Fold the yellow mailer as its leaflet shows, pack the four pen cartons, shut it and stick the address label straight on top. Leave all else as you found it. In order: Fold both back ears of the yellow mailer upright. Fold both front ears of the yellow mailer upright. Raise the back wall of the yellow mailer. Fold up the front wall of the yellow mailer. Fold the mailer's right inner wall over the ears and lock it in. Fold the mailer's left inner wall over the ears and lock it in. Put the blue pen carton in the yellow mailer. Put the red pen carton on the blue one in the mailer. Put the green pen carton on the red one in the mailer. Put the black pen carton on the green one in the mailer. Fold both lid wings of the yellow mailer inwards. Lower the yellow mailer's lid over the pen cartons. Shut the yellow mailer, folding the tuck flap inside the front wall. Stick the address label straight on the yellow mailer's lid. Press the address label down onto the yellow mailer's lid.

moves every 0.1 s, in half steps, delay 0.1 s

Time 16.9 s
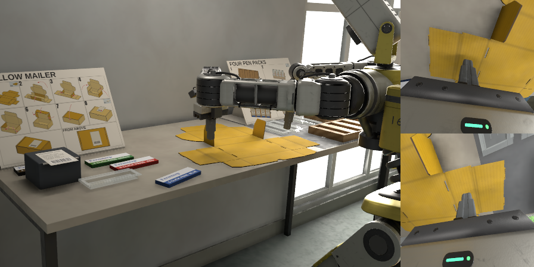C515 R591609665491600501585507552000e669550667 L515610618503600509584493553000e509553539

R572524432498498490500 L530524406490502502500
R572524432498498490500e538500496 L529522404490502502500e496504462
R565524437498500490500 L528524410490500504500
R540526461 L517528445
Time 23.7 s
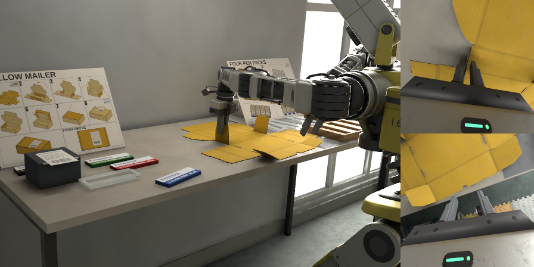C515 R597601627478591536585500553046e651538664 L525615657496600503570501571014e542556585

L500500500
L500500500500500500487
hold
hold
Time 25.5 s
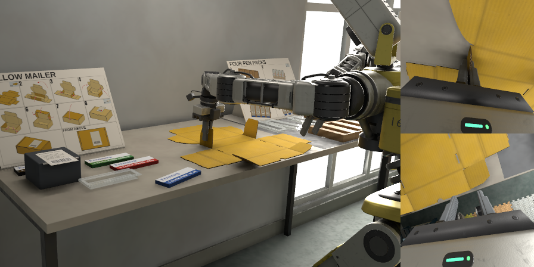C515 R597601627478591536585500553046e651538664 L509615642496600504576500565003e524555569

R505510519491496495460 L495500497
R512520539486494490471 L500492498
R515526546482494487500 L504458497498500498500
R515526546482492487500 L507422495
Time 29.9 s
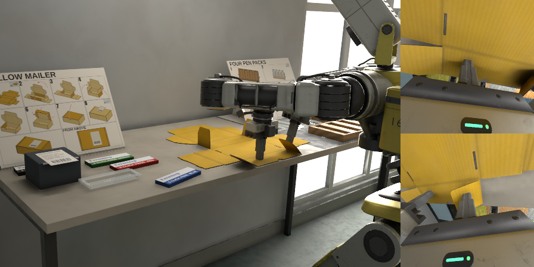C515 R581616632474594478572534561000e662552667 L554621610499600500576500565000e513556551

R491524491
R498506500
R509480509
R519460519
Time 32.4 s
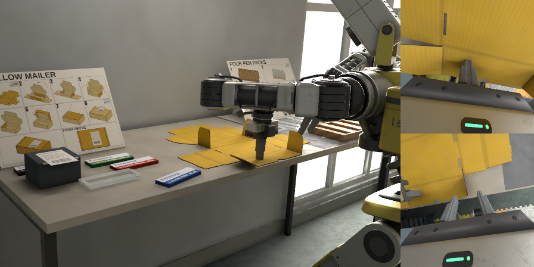C515 R595603632472591532576500565040e658537665 L554620609499600500576500565000e513555550

R473570523 L460430466
R477566518500500500488e482538503 L443442450
R483542511e486520500 L444466452501500496500
R490518504500500500486 L453488461503500493500
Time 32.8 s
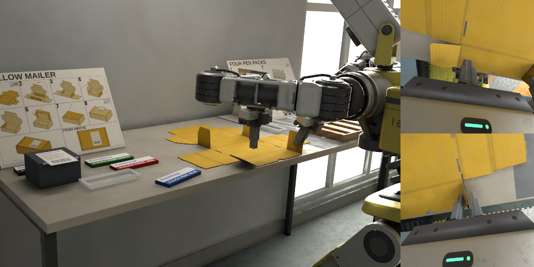C515 R590617636473591532576499565014e654545666 L544607601500600501576500565000e508550536

R496506501 L458498464505500493500
L457502462507500493500
L446506454514500484500
L439514449521500476500
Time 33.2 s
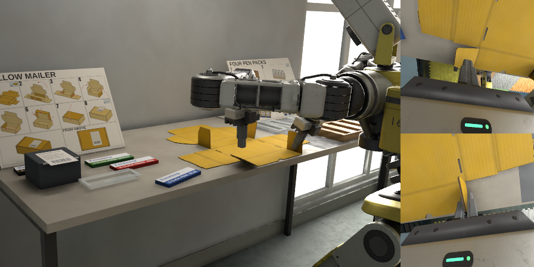C515 R589618636473591532576499565002e653545666 L535607593506600506576491564000e507552518

L460534466522500474500
L493550495520500474500
L517536518514500484500
L528510526
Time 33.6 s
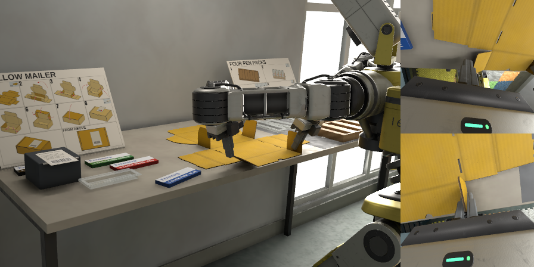C515 R589618636473591532576499565002e653545666 L529614588525594521572467561000e509556505

L531490527e493490530
L528480524e494488527
L528478524
L533482529
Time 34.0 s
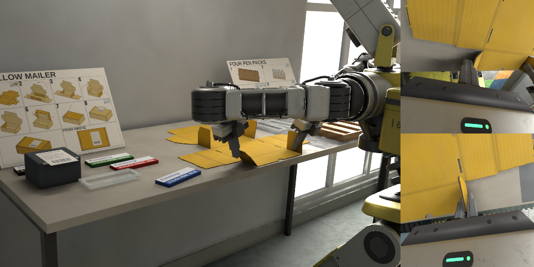C515 R589618636473591532576499565002e653545666 L535612593526594522572466561000e508555511

L545488539
L554498546
L552518544
L544534537
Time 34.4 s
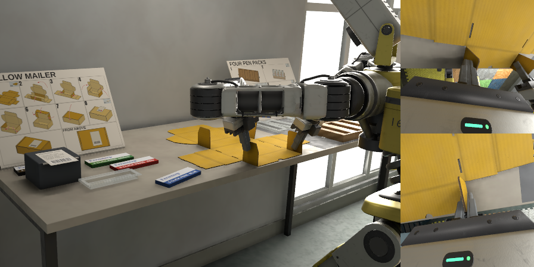C515 R589618636473591532576499565002e653545666 L545610602525594522572466561000e507556523

L531542527
L521540517
L509526509
L502506502
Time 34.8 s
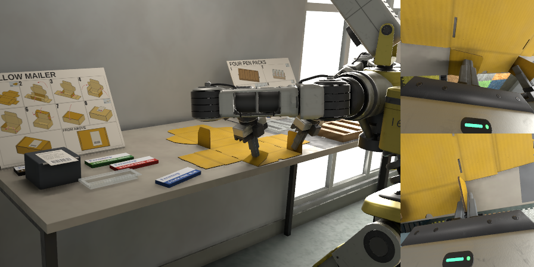C515 R589618636473591532576499565002e653545666 L552618607525594522572466561000e508560530

L491480493
L479460483
L470456474495500505500
L465462471490500512500
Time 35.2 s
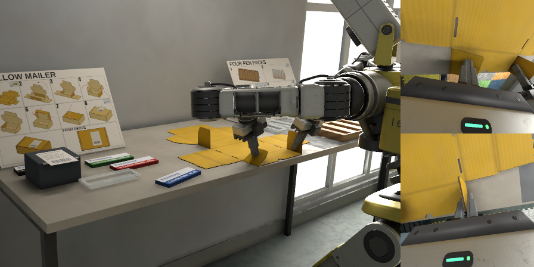C515 R589618636473591532576499565002e653545666 L549613605525594522572467561000e507556526

L460472468485500519500e497466494
L460476466479500522500
L470456474479500522500
L476438490483500521540
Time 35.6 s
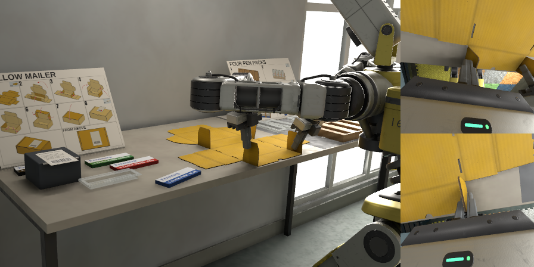C515 R589618636473591532576499565002e653545666 L540606598511599510575485564000e507549526

L464458530490500516540
L450490567495500507540
L442504582499500504513
L441504584501500504500
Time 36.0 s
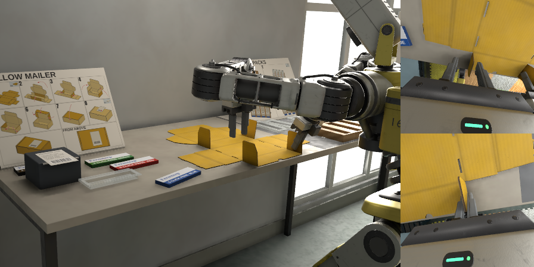C515 R589618636473591532576499565002e653545666 L532599606502600503576496565047e509546537

L439506585501500504500
L439506587501500504500
L441506586503500506500
L441506584503500506500
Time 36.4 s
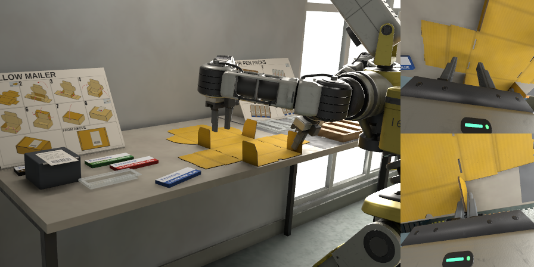C515 R589618636473591532576499565002e653545666 L518599625500600503576498565047e514547553

L446506578
L451506571501500504500
L462506555
L480504527503500504500
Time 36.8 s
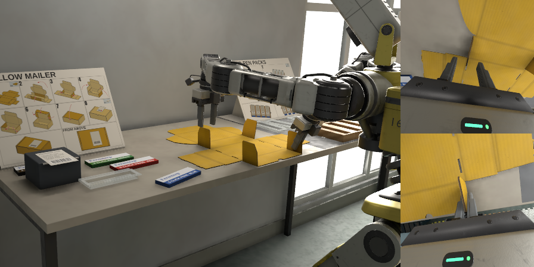C515 R589618636473591532576499565002e653545666 L507600641498600503576500565047e525548570

hold
hold
hold
hold
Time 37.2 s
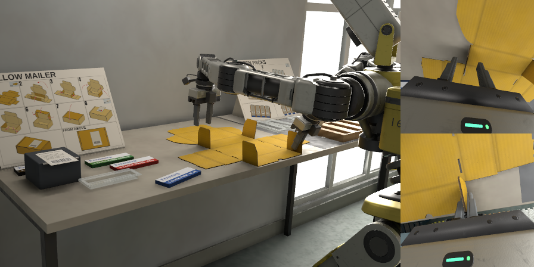C515 R589618636473591532576499565002e653545666 L506600643496600504576500565047e525548570

L500538500500500500494
R500504502 L500572502500498500480
L496582511
L491570520500500500488
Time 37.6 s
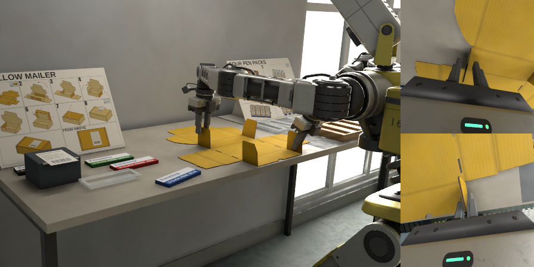C515 R589618636473591532576499565002e654545666 L506613643496600504575500566027e527554572

L495546517
L499522508
hold
hold
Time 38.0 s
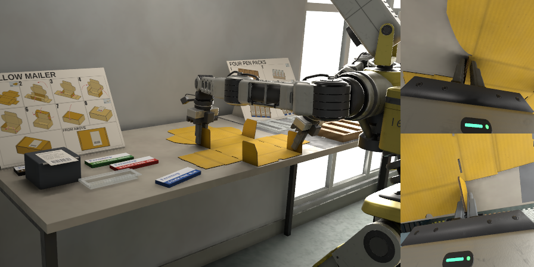C515 R589618636473591532576500565002e654545666 L505619646496600504576500565015e531557576

hold
L500500500500500500486
hold
hold
hold
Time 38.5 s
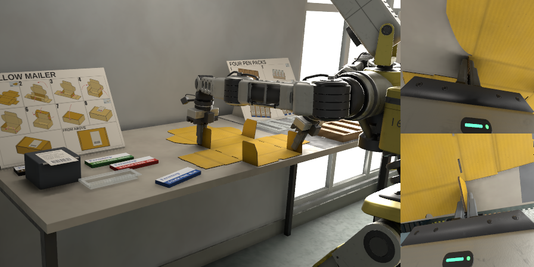C515 R589618636473591532576500565002e654545666 L505619646496600504576500565003e531557576

R500504502498500500500 L498498502502500502500
R500500502491500491500 L498494500509500509500
R501498504481500483500 L500488498517500516500
R499496504476500479500 L501486496523500519500
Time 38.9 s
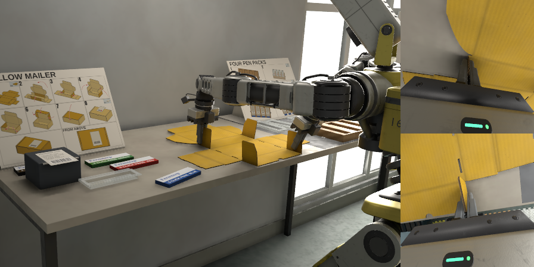C515 R589617637476593528576500565003e655544666 L505618646492599509576501565003e525556569

R499494504472500476500 L501484496526500522500
R499494504469500473500 L503484495528500524500e461476444
R497494505469502473500 L505484495528500524500e467478449
R497494505469502473500 L505484493528502524500
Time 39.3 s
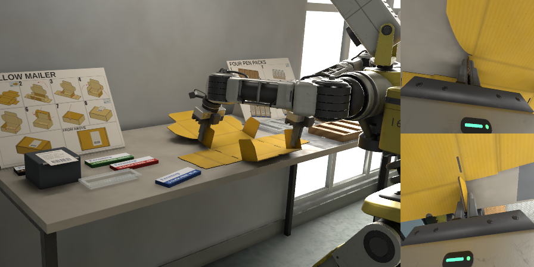C515 R588615638493599508575500566003e653544666 L506615645475593527575501566003e516552557

R497494505470500474500 L507484493528502524500
R495494505470500474500 L507484493528500524500
R495496507469500473500 L509486492530502524500
R495496507469500473500 L509488491530502524500
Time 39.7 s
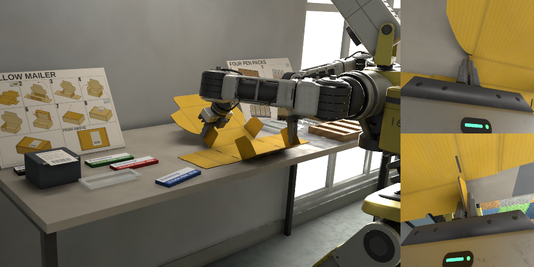C515 R587613639512598486576500566003e647546665 L507611643459579546575501566003e512552548

R495498507470502474500 L508490489528500524500
R495498507470502474500 L509490492521500519500
R493498507471500472500 L506494497512502510500
R495500505476500477520
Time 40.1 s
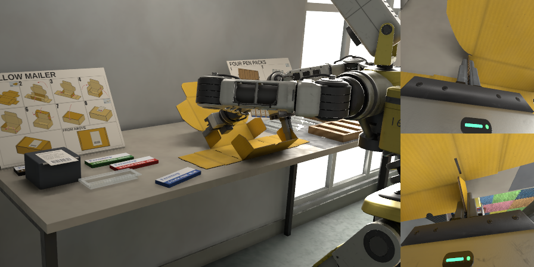C515 R585611641530589465576500565003e638551661 L509609641448562559575500566003e511555544

R498502500488500490500
hold
R500498500500500500500
R509498491505500503507
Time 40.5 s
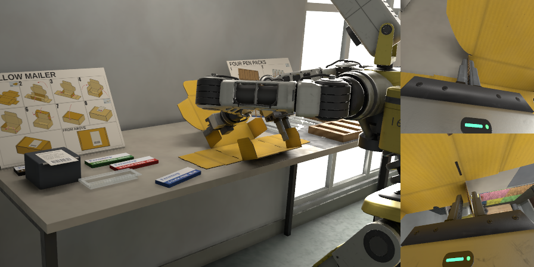C515 R585611641537583458576500565023e635553660 L509609641449562560576500565003e511555544

R529492469514500512500
R547488450521500519500
R557492436524500523500
R555502428526500522537e559468513
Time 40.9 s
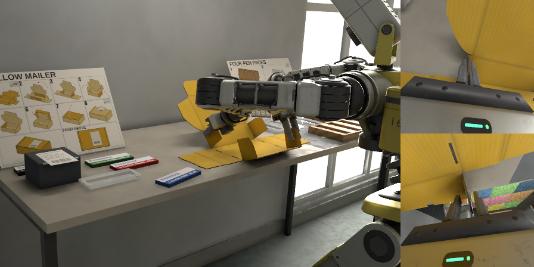C515 R592610634528591468576500565030e649547665 L509609641449562560576500565003e511555544

R521512430528500524500e516470501
R477518433528500524540
R444524440526500524540
R427526447524500523512
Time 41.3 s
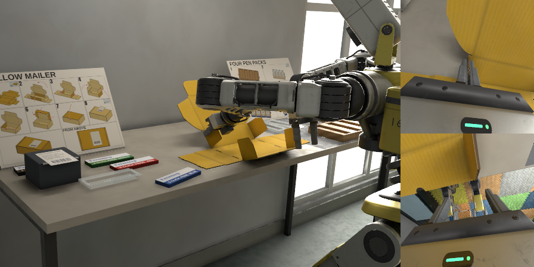C515 R593613618510599489576500565107e644543663 L509609641449562559576500565003e511555544

R424522455516500514500
R428514465
R454506481500500502500
R485502492
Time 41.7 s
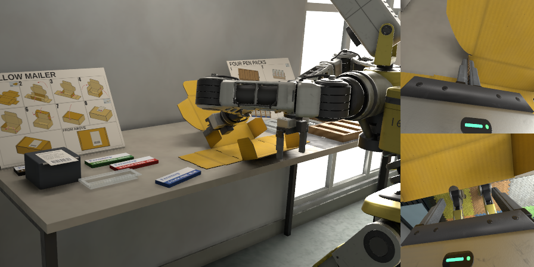C515 R577617610502600499576499565108e628544656 L509609641449562559576500565003e511555544

hold
hold
R494500513 L498502500502500502505
R486496525
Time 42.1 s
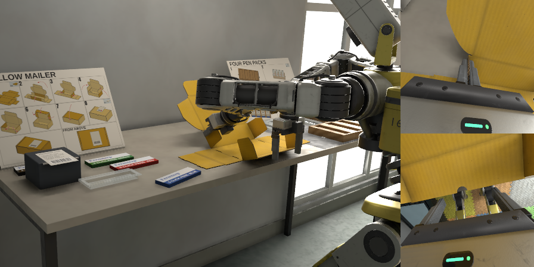C515 R576617609502600498576500565108e629544656 L509609641449562560576500565003e511555544

R484484525
R481474523 L500500500500500500500
R478470526
R474472530
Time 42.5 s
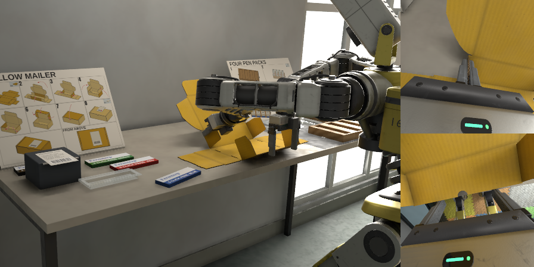C515 R573613614502600498575500566107e629543657 L508609641448561560575500566003e511555544

R471478535
R468484538
R468490538
R471496537
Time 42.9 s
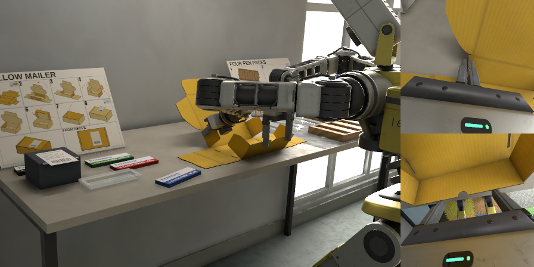C515 R568608620502600497574501567107e629541656 L508609641447561560575500566003e511555544

R475500532
R480502526 L510500496498502498500
R488502514 L518502487491502493500
L529506477484500488500
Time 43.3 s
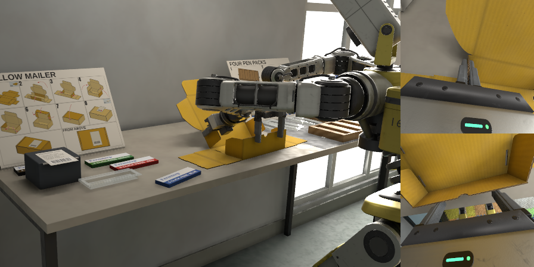C515 R563608626502600497575500567107e628542655 L509609640448562559575500566003e510555544

L538514470479502483505
L541522465476504479500e497482496
L539530463476504477500
L539538465476502477500
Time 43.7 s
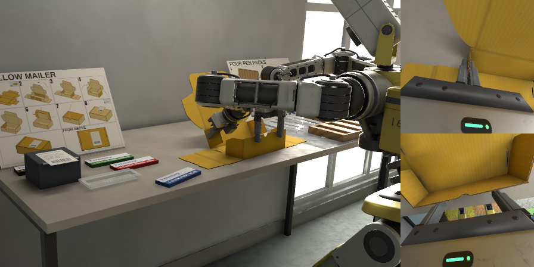C515 R564608626502600498574500567107e628542655 L514611635455574550574500567003e510552543

R493500507502504502500 L539546463472502474500
L531548469472502476500
L523536480481504483500
L515522490
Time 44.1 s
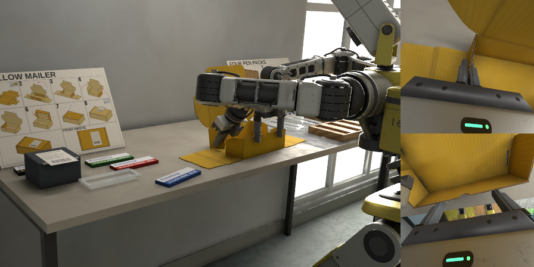C515 R563608626502600498574500567107e627542655 L520617629467586538575500566003e510552543

hold
hold
hold
R502500498500504502460 L504506499502498502490
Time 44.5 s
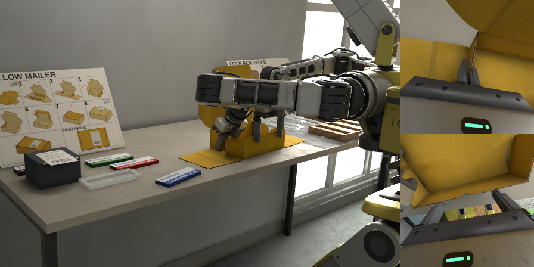C515 R563608626502600498575500567107e627542655 L520618628468587536575500566003e510553544

R512500496501504504460 L500504500505496505500
R544500507496504513460 L500504502507498505500
R575500524492506526460
R586498541489506532460
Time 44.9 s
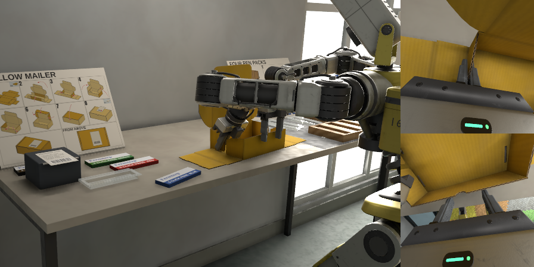C515 R570608627495600496576507565050e641542662 L520618628467587537574500567003e510553544

R581496552489506532465e658512535
R575494561489506530500
R570494568489506530500
R565496575489506530500
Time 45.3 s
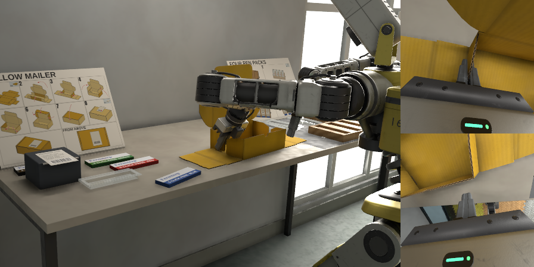C515 R587606639470595489574531560000e676547666 L521618628467587537574500567003e510553544

R559496580489504530500
R550496585489506532500
R541496593489506532500
R528498597491506530500 L498506500
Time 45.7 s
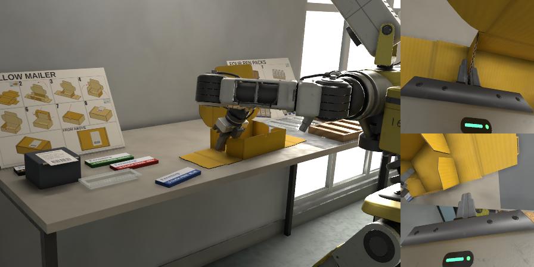C515 R600605657447583483566553553000e702553658 L521618628467587537574500567003e510553544

R512500601491506530500
R494502602489506532500
R482504602491506532500
R476504601491504532500 L498506500512500496500
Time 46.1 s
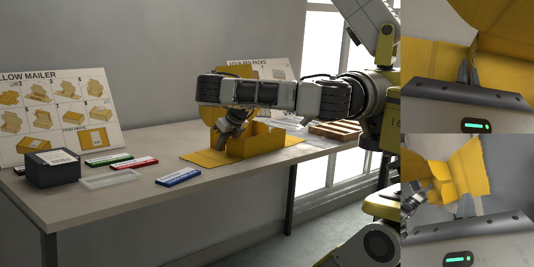C515 R601605679428567480554571545000e702557658 L521618628466587537574500567003e510553543

R475502595491504530500e453528520 L496506501520500487500
R483502557495504519500e468516513 L496506499523498482500
R490502516 L496506499522498484500
R479510481 L498506500515500492500
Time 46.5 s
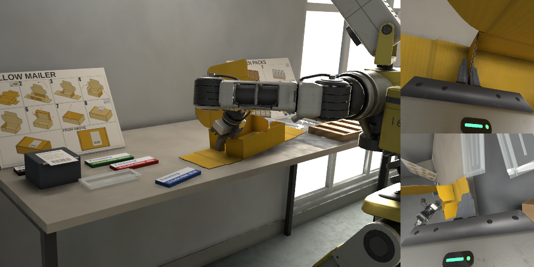C515 R597606695417552479542582539000e695561661 L520618628476585546573484567003e508555535

R459520462
R450524451 L498506502
R452520453
R471512472 L498504502498500511500
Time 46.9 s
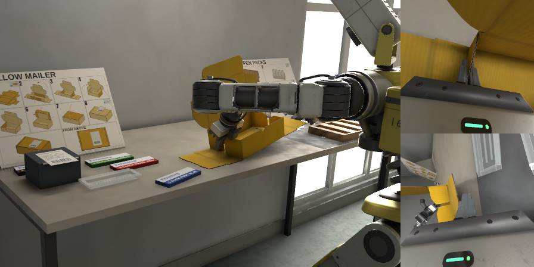C515 R588610687417552479542582539000e692562662 L520618628479585549572480566003e508555534

R491504491 L501506504489500520500
L501506504484500525500e509484545
L501506504485500523500
L500506502492498515500
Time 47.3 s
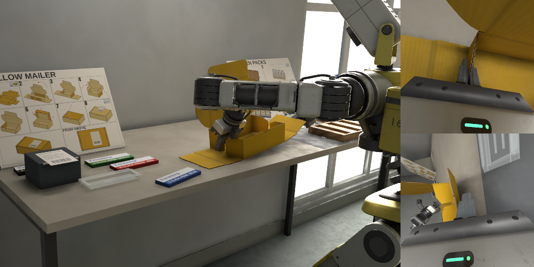C515 R586611685417552479542582540000e692563662 L520618628470586540574495567003e510552542

hold
L498506500501500506500
hold
R498500498
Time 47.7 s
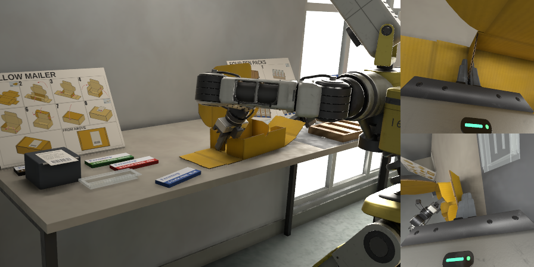C515 R586611685417552479542582540000e692563662 L521618628467586538574499568003e510552543

R493500495
R486496488
R479482483
R477468481
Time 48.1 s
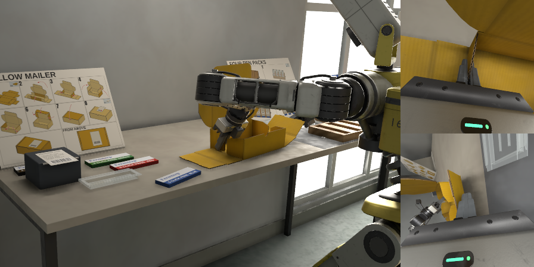C515 R584609683417552479542582539000e691562662 L520618628467587537574499568003e510552544

R476460479 L500508500500502502500
R476462477500498500510 L500510500498502500500
R476470476502500498509 L502512498498502500500
R474478474503500495505e487472506 L504512497498500500500
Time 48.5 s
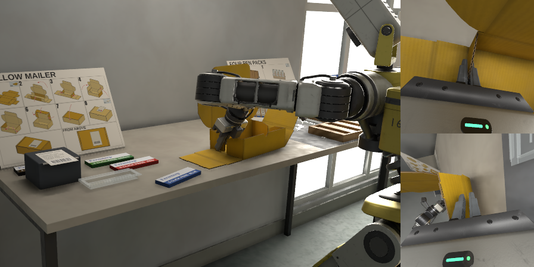C515 R579601678418553479542581540008e690558663 L520618628468587536574499567003e510552544

R471482472503500495500 L503514495496500499500
R469486471505500495523 L503516495493500497500
R462498464510500488500
R453510457516500483506
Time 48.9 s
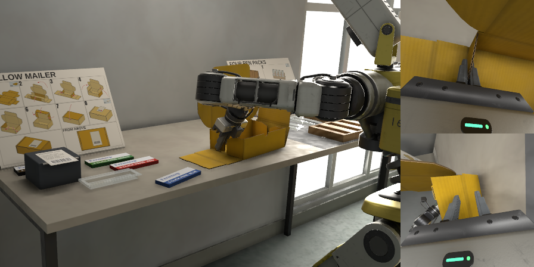C515 R571598671421559482547576544035e684552665 L521618628468588535574500568003e510552544

R460518464519500481500
R476522477519500479505 L503516495
R481524483519500479500
R481524481519498479500
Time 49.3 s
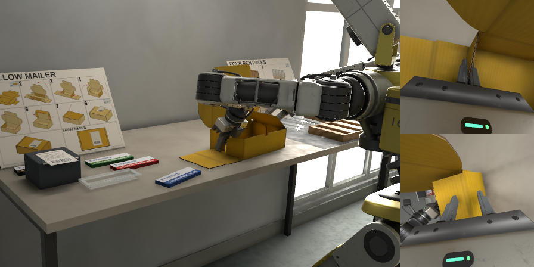C515 R565602665430571492557562554045e672542666 L521618628468588535574500568003e511552544

R485524484521498476500
R493524493524500474500
R495522497526500472500e441458487
R498522498524500472497e439462484
